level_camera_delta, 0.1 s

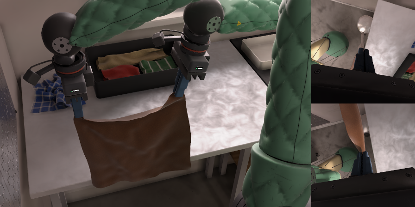R 57 625 764, -23 97 -7, -29 0 96, 2. L -183 625 689, 0 100 0, -29 0 96, 1. Camera 943, 0 66 75, 100 0 0

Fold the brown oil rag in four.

R499514500500500500498 L499513500500500500499
